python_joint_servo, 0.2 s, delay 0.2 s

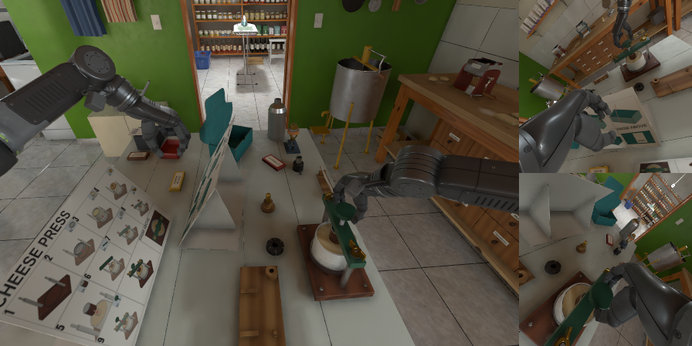R joints 107 66 -115 116 64 -51 50, 470 -270 219, 0 0 -100, 98 20 0, 47, tips 14 16 124, 24 78 126, 6 77 125, -10 42 56, -22 41 51. L joints 96 28 -82 49 117 -81 -56, 601 161 337, 0 0 -100, -20 98 0, 31, tips 15 -24 124, 23 -70 125, 6 -70 125, -10 -40 66, -22 -40 59. Torso joints 358. Base. Camera 82 -11 663, 78 -8 -62, -10 -99 0
right.servo_j([1.867, 1.146, -2.002, 2.032, 1.112, -0.898, 0.875])
right.gripper.move(0.047)
right.move_thumb(0.014, 0.016, 0.124)
right.move_index(0.024, 0.078, 0.126)
right.move_middle(0.006, 0.077, 0.125)
right.move_ring(-0.010, 0.042, 0.056)
right.move_little(-0.022, 0.041, 0.051)
left.servo_j([1.677, 0.482, -1.423, 0.856, 2.046, -1.411, -0.983])
left.gripper.move(0.031)
left.move_thumb(0.015, -0.024, 0.124)
left.move_index(0.023, -0.070, 0.125)
left.move_middle(0.006, -0.070, 0.125)
left.move_ring(-0.010, -0.040, 0.066)
left.move_little(-0.022, -0.040, 0.059)
torso.move(0.358)
base.move(0.000, 0.000, 0.000)

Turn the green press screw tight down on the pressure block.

right.servo_j([1.788, 0.894, -1.936, 2.025, 0.972, -1.496, 1.865])
right.gripper.move(0.032)
right.move_thumb(0.019, 0.031, 0.122)
right.move_index(0.023, 0.069, 0.124)
right.move_middle(0.006, 0.072, 0.124)
right.move_ring(-0.011, 0.043, 0.056)
right.move_little(-0.021, 0.041, 0.051)
left.servo_j([1.668, 0.479, -1.424, 0.850, 2.046, -1.405, -0.992])
left.move_ring(-0.010, -0.040, 0.065)
left.move_little(-0.021, -0.040, 0.059)
torso.move(0.364)
